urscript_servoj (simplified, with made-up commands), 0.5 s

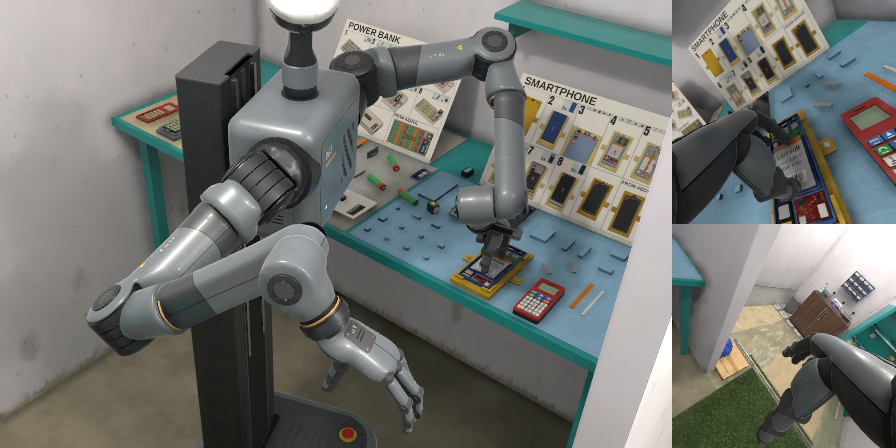R joints -36 55 63 136 83 -88 8, 352 -495 253, 0 0 -100, 100 0 0, 96, tips 17 -13 122, 29 106 123, 6 107 125, -18 107 121. L joints 94 51 -107 111 -105 92 -21, 443 167 37, 2 1 -100, -21 -98 -2, 35, tips 15 -12 124, 27 -80 125, 6 -45 63, -14 -43 56. Torso joints 667. Base. Camera 519 -1188 1026, -25 78 -57, 95 32 2
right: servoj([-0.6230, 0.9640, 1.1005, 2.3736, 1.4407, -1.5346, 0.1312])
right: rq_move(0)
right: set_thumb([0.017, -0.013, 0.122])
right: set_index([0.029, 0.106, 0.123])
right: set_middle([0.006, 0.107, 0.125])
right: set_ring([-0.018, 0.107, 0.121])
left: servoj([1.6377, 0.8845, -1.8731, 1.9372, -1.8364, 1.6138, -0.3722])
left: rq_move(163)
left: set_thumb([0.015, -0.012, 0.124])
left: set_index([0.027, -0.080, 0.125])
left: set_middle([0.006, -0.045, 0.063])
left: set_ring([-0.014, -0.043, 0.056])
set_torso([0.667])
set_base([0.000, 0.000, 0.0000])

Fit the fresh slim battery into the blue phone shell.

right: servoj([-0.6218, 0.9682, 1.0971, 2.3719, 1.4395, -1.5335, 0.1338])
right: set_index([0.029, 0.106, 0.124])
left: servoj([1.6224, 0.8702, -1.8784, 1.9165, -1.8417, 1.6050, -0.3790])
left: rq_move(203)
left: set_thumb([0.018, -0.034, 0.121])
left: set_index([0.025, -0.058, 0.121])
left: set_ring([-0.013, -0.043, 0.056])
set_base([0.000, 0.000, 0.0002])
